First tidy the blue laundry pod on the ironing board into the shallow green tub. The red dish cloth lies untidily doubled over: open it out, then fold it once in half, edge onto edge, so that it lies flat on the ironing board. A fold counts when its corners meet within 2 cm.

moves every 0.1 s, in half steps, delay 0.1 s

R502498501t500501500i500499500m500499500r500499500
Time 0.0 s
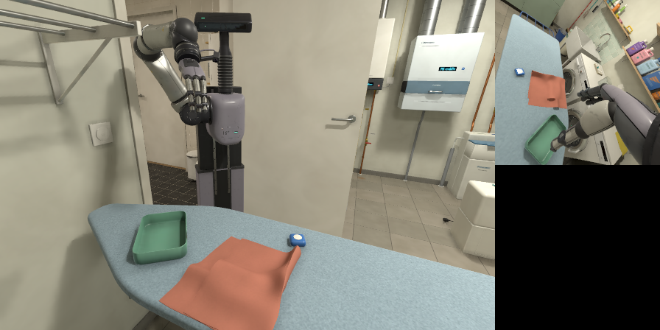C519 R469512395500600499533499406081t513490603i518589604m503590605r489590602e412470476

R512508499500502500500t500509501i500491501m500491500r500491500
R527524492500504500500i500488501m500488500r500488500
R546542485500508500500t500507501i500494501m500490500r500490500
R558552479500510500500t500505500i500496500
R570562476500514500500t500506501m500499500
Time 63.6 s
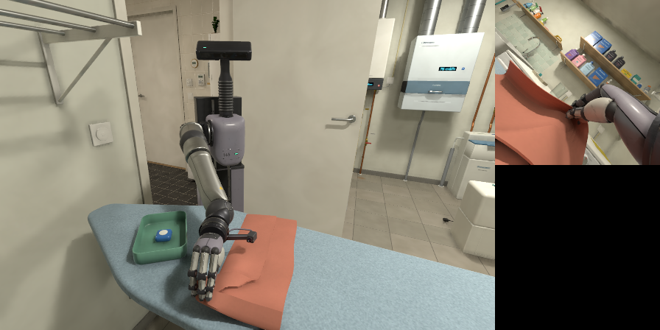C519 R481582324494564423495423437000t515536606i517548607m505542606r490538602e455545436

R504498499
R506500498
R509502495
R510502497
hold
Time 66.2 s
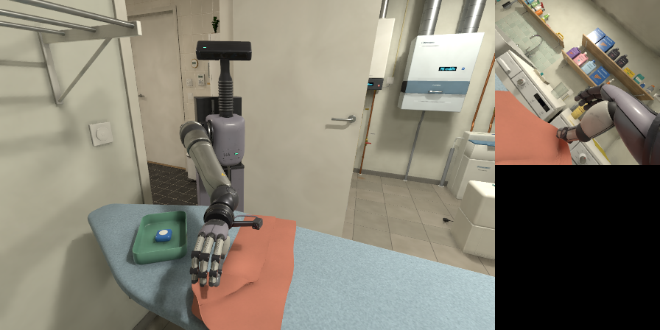C519 R484574325493569428493427432057t513505604i518574605m503574605r489575603e456541437

R524462539526506497500e491452511
R528474546530506496500
R530482554534508494500
R534486561536508494500
R540488566536506494500
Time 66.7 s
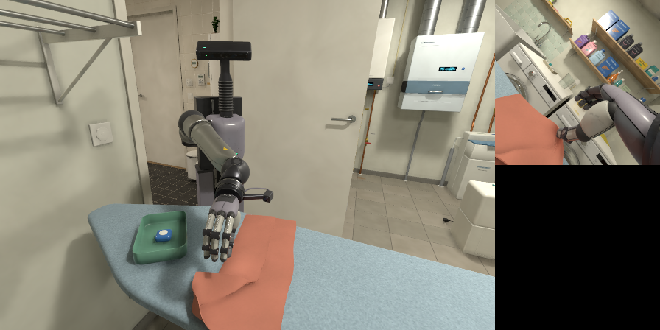C519 R489568333492582444487443419057t513505604i518574605m503574605r489575603e455530440

R543488569536506494500
R546490572536506494500
R548494574536508494500
R549496577536508494500
R547496578534506494500
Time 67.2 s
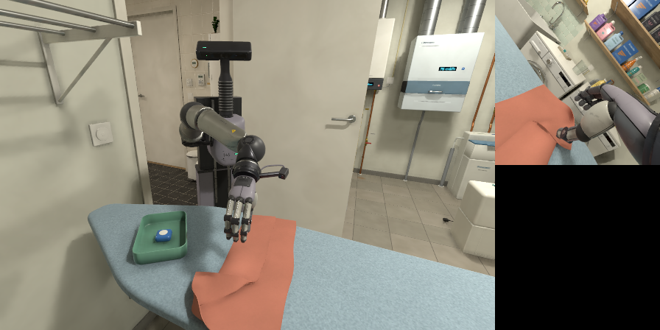C519 R498568348494594467481466408057t513505604i518574605m503574605r489575603e456524443

R545494579532506495500
R544492575528506496500
R541494571526506497500e512492507
R535494557520504496500
R521496536
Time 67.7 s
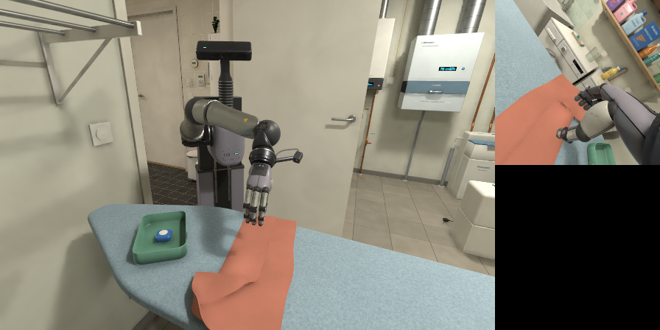C519 R507567364497599487476487404057t513505604i518574605m503574605r489575603e459520445

hold
hold
hold
hold
R484504496492498502500t500509500i500490500m500492500r500492500
R468510489487494504500t500513500i500486500m500488500r500489500
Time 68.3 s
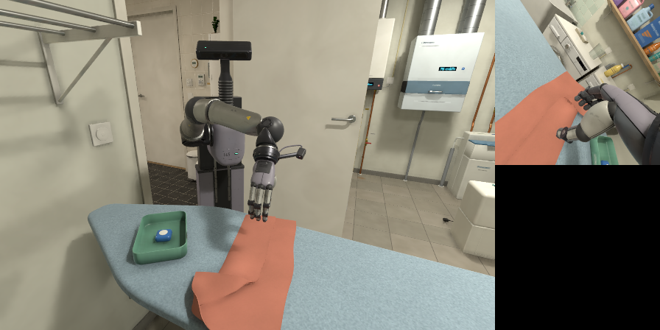C519 R509567367497600491475490404057t513505604i518574605m503574605r489574603e459520445

R449516481480492504500t500512500i500488500m500488500r500489499
R439522476476490505500t500504500i500498500m500499500
R432526474472488504500t501514497i500493499m500497499r500496500
R428530473470488504500t500500499i500499500m500499500e444486501
R427534471468486505500t501510498i499493499m500494499e448492498
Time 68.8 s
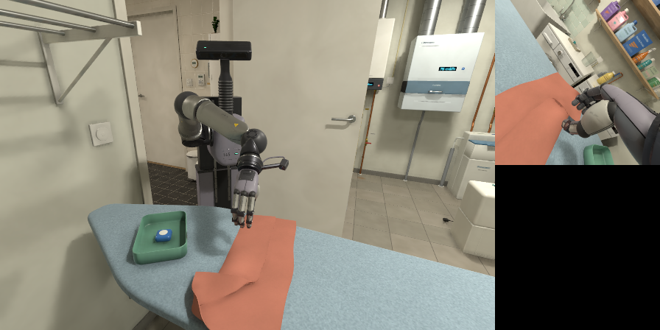C519 R498571361495597475482474405026t513522603i518559605m503563605r489561602e451516446

R429536468468486505500t499496502i500501501m500498501e455500496
R433540469468486505500t500505500i500498500m500499500e462508492
R439544470468488503500t499495501i500503501e465518487
R446546470468488503500
R450548471470488503500
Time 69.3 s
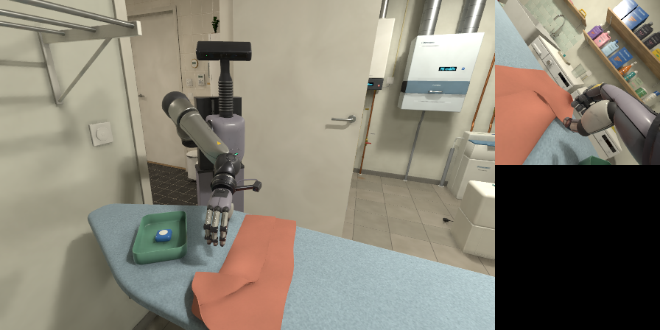C519 R483579354496588453491453412025t513522604i518559605m503560605r489561602e441516445

R457544473473490501500
R464538477475490501500
R479524485
hold
hold
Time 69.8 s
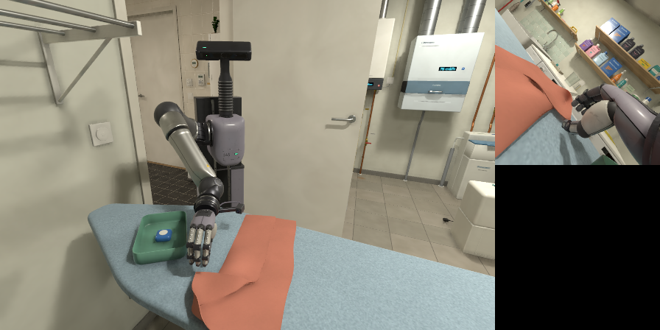C519 R476587348499579439497439421028t512519604i517560606m503560605r489561602e436524441

R501498502
hold
hold
hold
R499500496
R498502492
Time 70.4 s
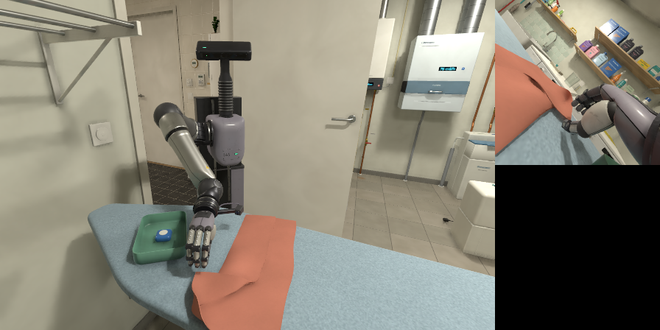C519 R476587348499579438498438422028t512519604i517560606m503560605r489561602e435524440

R498504486
R500504485
R500504485
R498502486
R499500490
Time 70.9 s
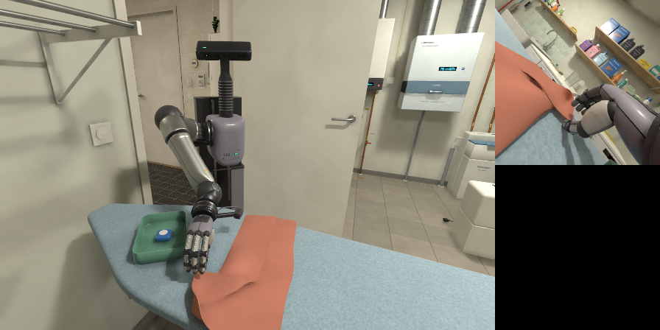C519 R475588345499579438498438421028t512519604i517560606m503560605r489561602e436526439

R500500492
R502498493
R502498491
R502496491
R502498491
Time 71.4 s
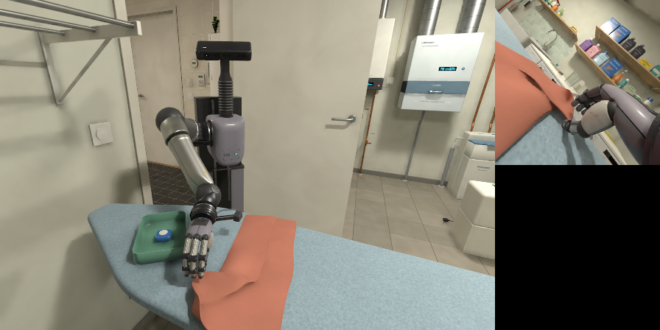C519 R475589342499579438498438422028t512519604i517560606m503560605r489561602e437528439

hold
hold
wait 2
R502494501498500501500
R504492501
R504488499496500501500
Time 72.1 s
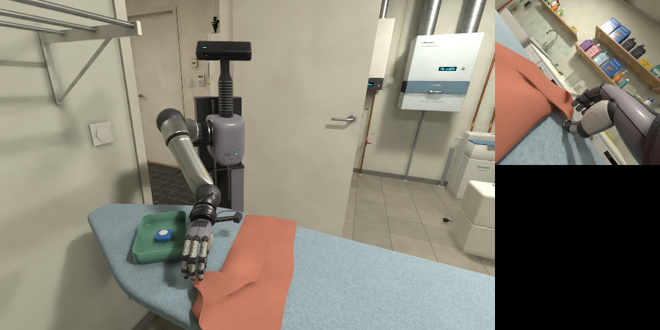C519 R475588341499578438498438422028t512519604i517560606m503560605r489561602e438529438

R506486498496500501500
R505484496496500501500
R505484496496500501500
R503486497
R502488499
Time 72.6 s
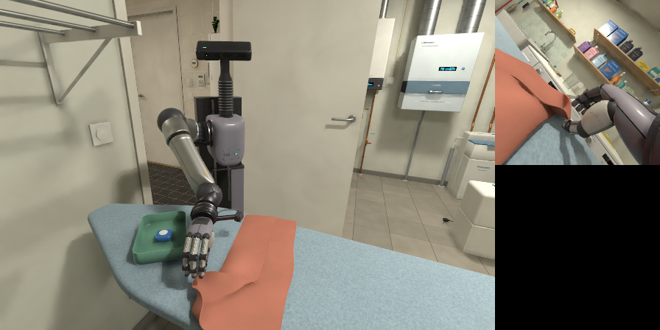C519 R476586340498577436498436423028t512519604i517560606m503560605r489561602e438528439

R502492499498500499500
hold
hold
hold
Rt500504500i500495499m500497500r500495500
R502500499t500505500i500494499m500496500
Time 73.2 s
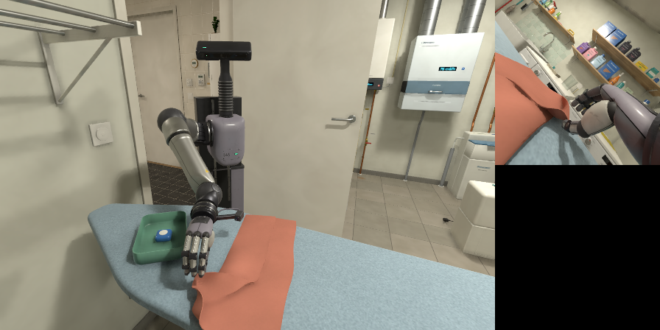C519 R476585340499576435498435424028t512519604i517560606m503560605r489561602e438528439

Rt500505500i500495500m500496500r500494500
R504502499t500504500i500496500m500496500r500496500
R504502499t500501500i500499500m500498500r500496500
R504504499t501507498i500496499m500498500r500496500
R503502497t500502500i500499500m500498500r500499500
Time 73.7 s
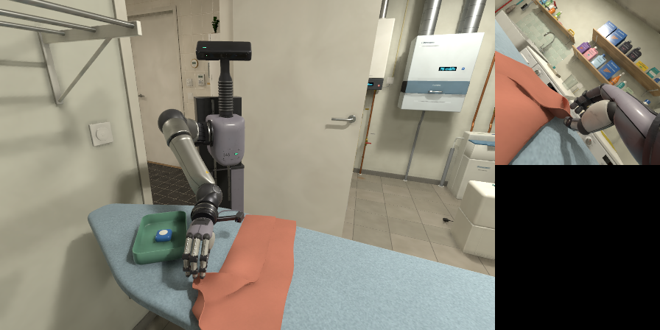C519 R476586339499576435498435424016t512525604i517553605m503554605r489553602e439529438

R501502498t501506498i500497499r500497500
Rt501513496i500493498m500496499
Rt500501500i500499500m500499500r500497500
Rt500504499i500498500m500498500
Rt499491503i500505502m500501501r500504500
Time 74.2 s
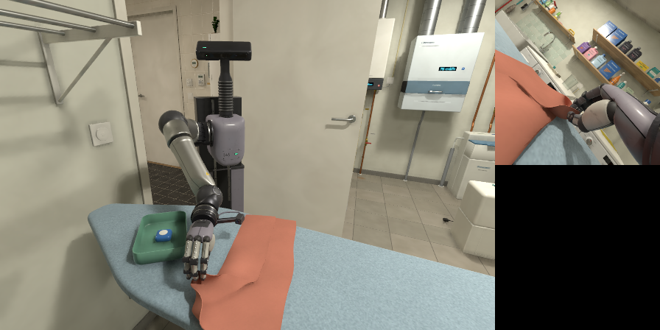C519 R476587338499576435498435424004t513534602i517548604m503551605r489549602e440530438

Rt499493502i500504501
hold
hold
hold
hold
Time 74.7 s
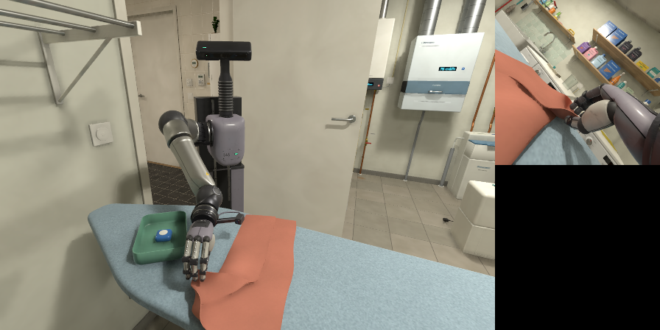C519 R476587338499576435498435424013t512527604i517552605m503552605r489553603e440530438

Rt500505500i500496500m500495500r500494500
hold
Rt500505500i500495500m500494500r500494500
Rt500505500i500495500m500494500r500494499
Rt500504500i500495500m500494500r500494499
Rt500505500i500495500m500494500r500494500
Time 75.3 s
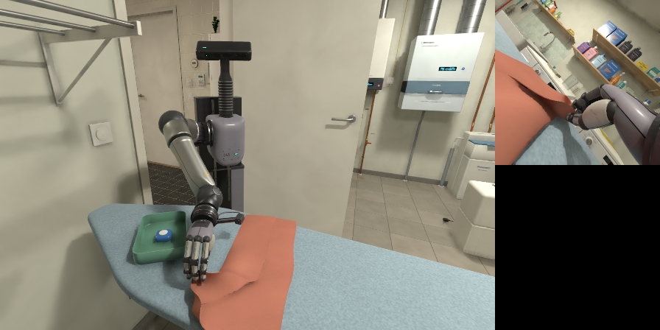C519 R476587338499576435498435424001t512532605i517547606m503544606r489544602e440530438

Rt500507500i500494499m500494499r500495500
Rt500506499i500493498
Rt501512496i500493497m501494497
Rt502526490i498485494m502490495
Rt504537482i497480490m502487493
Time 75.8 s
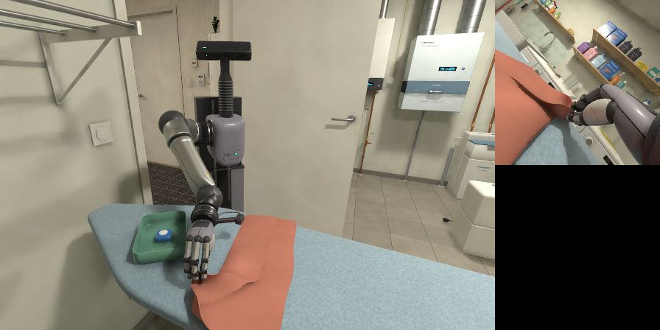C519 R476587338499576435498435424000t513532606i519543606m503542607r489538602e440530438

Rt504539480i495480489
Ri495482490m500486492
Ri496481490
hold
hold
R499494502504498501500
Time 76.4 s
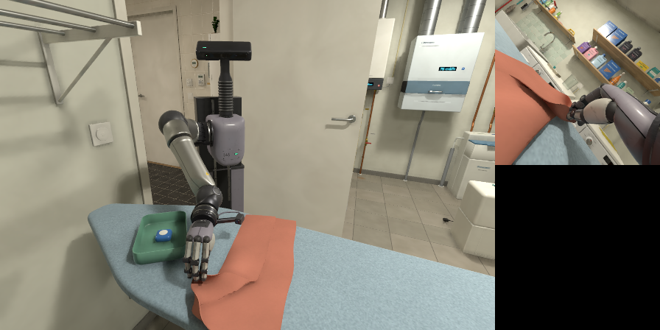C519 R476587338499576435498435424000t513535606i518542606m503541607r489538602e440530438

R495488504509496502500
R491484505513494501500
R489482505517494501500
R487482506519492501500
R485478506521492500500
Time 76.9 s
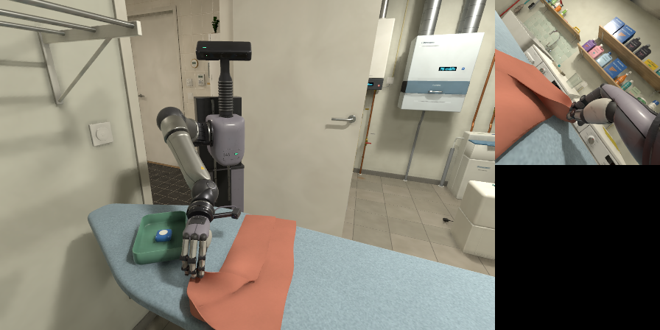C519 R474585339500581442501442419000t512536605i518542606m503541607r489538602e438528439

R481478506521490500500
R480476504521490500500i497479489
R478478504520488503500
R478480502520486503500
R474484505520486503500e525472514
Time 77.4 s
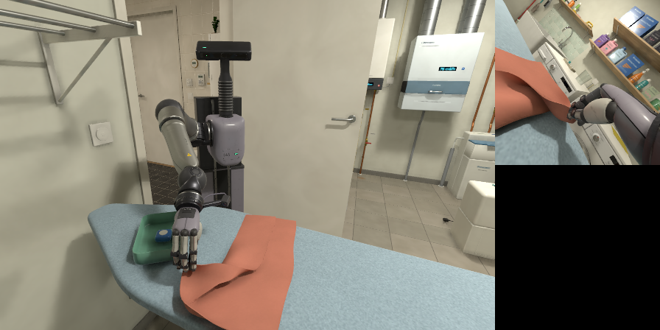C519 R470582339503589455507455411000t512537605i518542606m503542607r489538602e437522441

R475482501515486502500e529476513
R477478498511488501500e506488507
R480480497509490502500e479500500
R485486500506494500500e470506498
Re479504498
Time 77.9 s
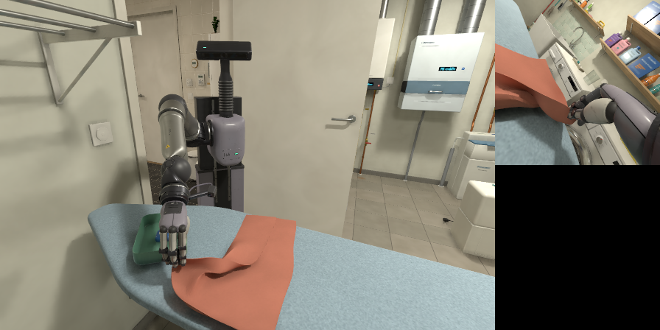C519 R466579339506593464516464408000t512537605i518543606m503542608r489538602e439518443

hold
hold
hold
hold
hold
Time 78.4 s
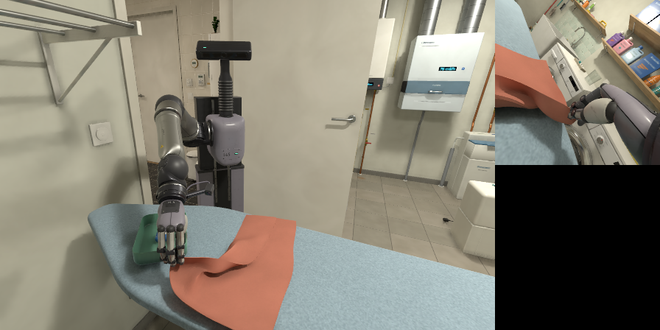C519 R465578339506594465517465408000t511538605i518543606m503542608r489538602e436518443

R496498499502496499500
R486494494502492501500
R478494490504488501500
R471494485504486501500
R468494484504484501500
R468496482502486501500
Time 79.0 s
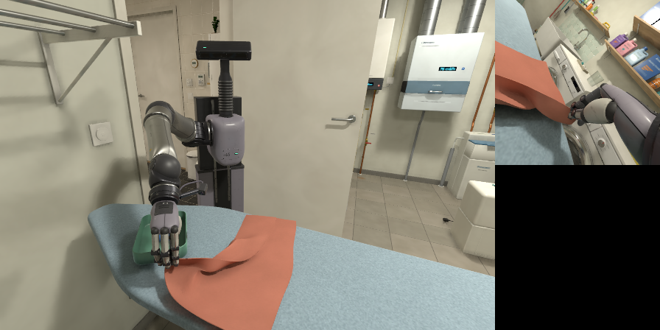C519 R462578337508594468522467408000t511538605i518543606m503543608r489538602e428524441

R467500480500490500500
R471504479496496499500
R477510478493500498500
R481512476
R485514477493502498500
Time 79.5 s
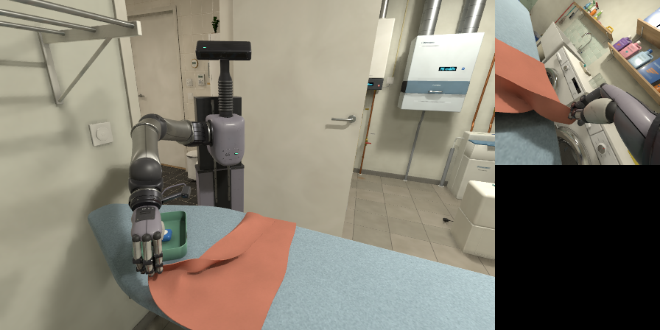C519 R456579333510594468527467410000t511538605i518543606m503543608r489538602e422534439

R486514479
hold
R496504495
R500500500498500501500
hold
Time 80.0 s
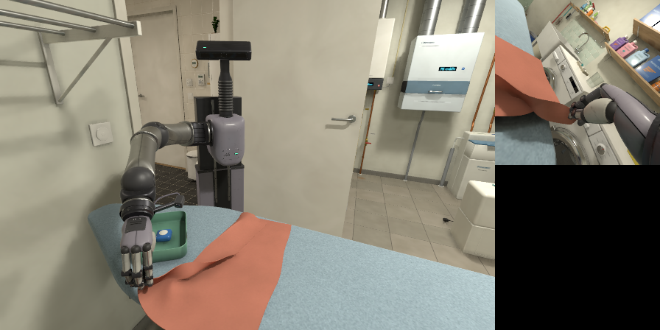C519 R453582329510593466526464411000t511537605i518543606m503543608r489538602e424539437

hold
R501496502
R501490502
R502478499
R504464499498502499500
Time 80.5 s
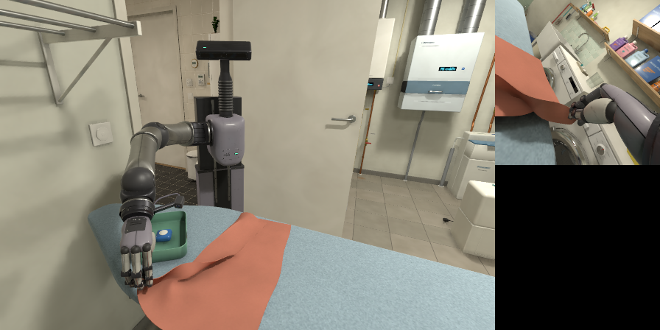C519 R453581328510593465526464411000t511537605i518543606m503543608r489538602e424540437

R506454500
R507448502496504499500
R507444502
R509442502496506499500
R511442503496508499500
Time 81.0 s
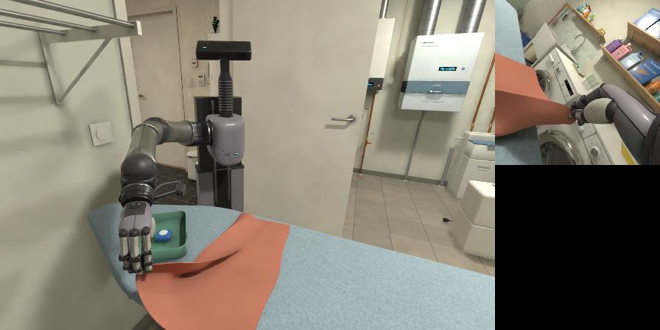C519 R454572328510592463525462411000t511537605i518543606m503543608r489538602e425536438

R514448504496508499500
R516452506496506499500
R514464504496504499500
hold
R505490503498502501500
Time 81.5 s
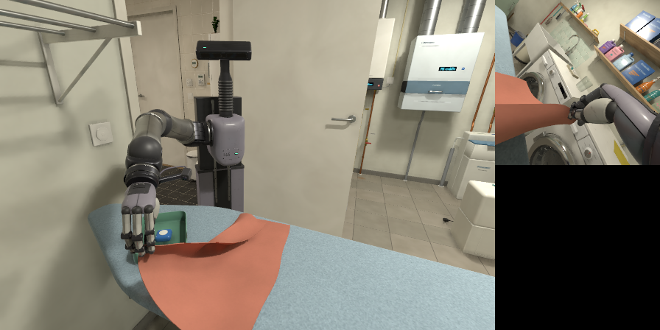C519 R457562328509591460520459411000t511537605i518543606m503543608r489538602e427530439

hold
hold
hold
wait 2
R500484506
R499472513
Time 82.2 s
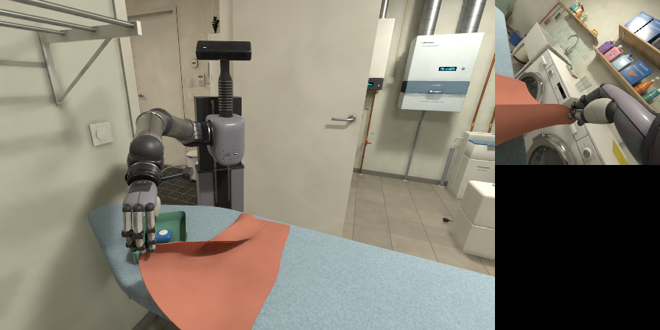C519 R457562328509591460520459411000t511537605i518543606m503543608r489538602e427529439

R501458518
R502454522
R503448524
R505448524
R505448526
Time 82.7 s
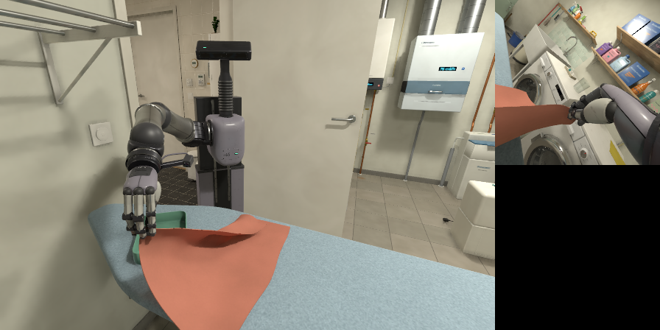C519 R457555331509591459520458411000t511537605i518543606m503543608r489538602e426523442

R507448525
R509454523e491480513
R508460521
R506472515
R505484509
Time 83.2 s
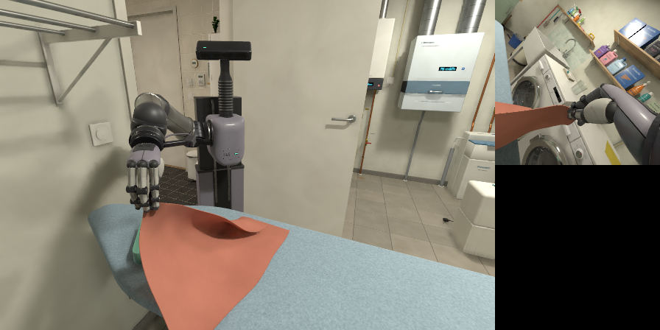C519 R458545335509591459520459411000t511537605i518543606m503543608r489538602e424518445

hold
hold
hold
hold
hold
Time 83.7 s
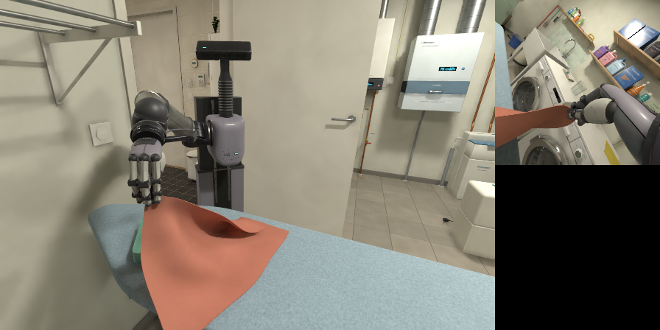C519 R459543336509591460520459411000t511537605i518543606m503543608r489538602e424517446

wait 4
R497506497
R495518491498498499500
R492530486495496497500
R491536482493496498500
R489542482493496498500
R491544482491496498500
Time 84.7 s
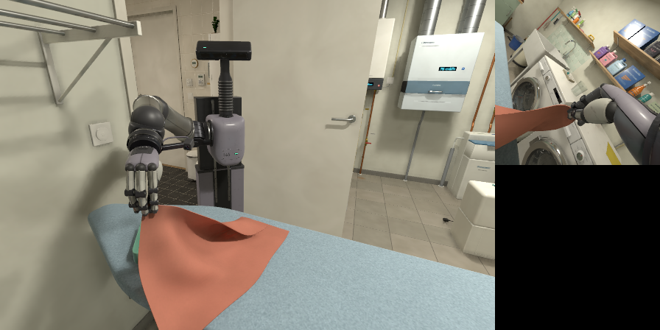C519 R457547334510590458521457412000t511537605i518543606m503543608r489538602e423520444

R491548482491496498500
R491548482491496498500
R491546482491498498500
R493544483491498498500
R494542487491498498500
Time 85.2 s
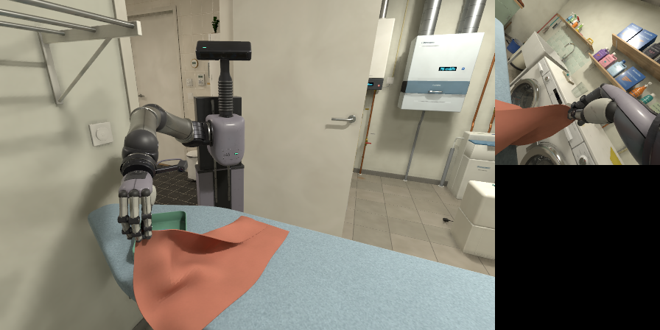C519 R455557329513588453522452415000t511537605i518542606m503543608r489538602e422526442

R495536489493498498500
R496522495
R498510499
hold
hold
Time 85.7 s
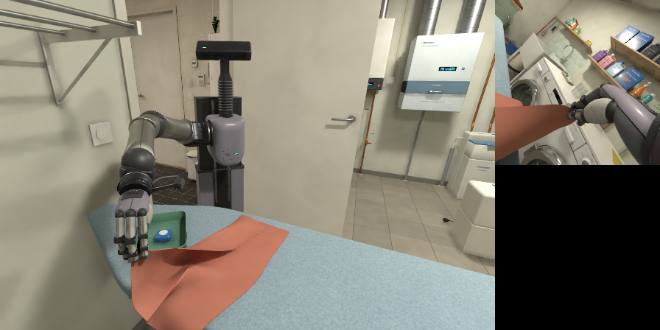C519 R454564327514586450523448418000t511537605i518542606m503543608r489538602e422531440

hold
hold
hold
hold
hold
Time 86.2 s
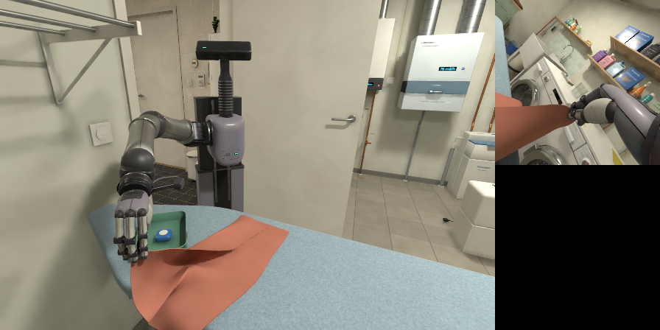C519 R454564327514585450523448418000t511537605i518542606m503543608r489538602e422531440

R501498502
R491500505501498502500
R479504508502496501500
R468508511505494503500
R461512515507494502500
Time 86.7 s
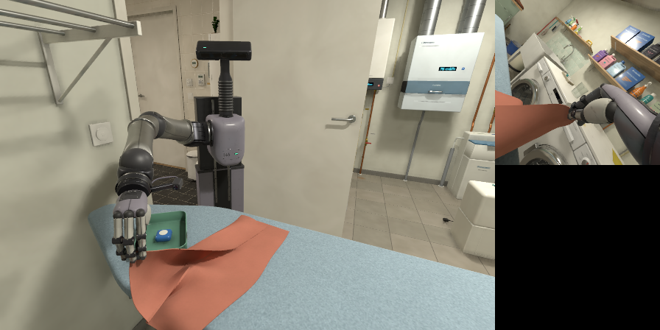C519 R453565327514586451524449417000t511537605i518542606m503543608r489538602e420532440

R457514518509492502500
R457518518509492504500
R456518521509492504500
R456520521509492504500
R457524523509492502500
